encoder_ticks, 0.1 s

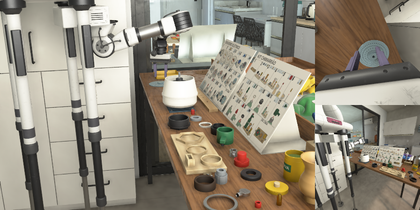R joints 30 105 -100 118 -79 74 33, 613 202 67, -3 0 -100, -79 61 2, 46. Torso joints 612. Base. Camera -273 -1662 527, 40 87 -29, 90 -43 -3
2388,3248,913,3394,1151,2894,2427,46,612,0,0,2048

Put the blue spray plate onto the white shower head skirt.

2309,3227,883,3328,1126,2887,2442,46,612,0,0,2048
